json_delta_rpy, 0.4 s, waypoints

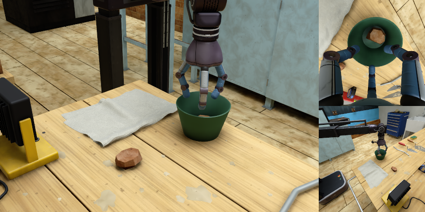R 821 -592 960, 2 -2 -100, 96 26 2, 63, tips 0 -40 147, 34 20 147, -34 20 147. Camera 1331 -1199 1369, -64 59 -49, 67 74 1

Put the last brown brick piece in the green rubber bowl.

{"arm": {"position": {"x": -7.4, "y": -170.5, "z": 23.5}, "rotation": {"roll": -16.8, "pitch": -16.5, "yaw": 4.2}, "grip": 0.65, "thumb": {"thumb_x": 0.0, "thumb_y": -14.0, "thumb_z": 0.0}, "index": {"index_x": 13.0, "index_y": 7.0, "index_z": 0.0}, "middle": {"middle_x": -13.0, "middle_y": 7.0, "middle_z": 0.0}}}
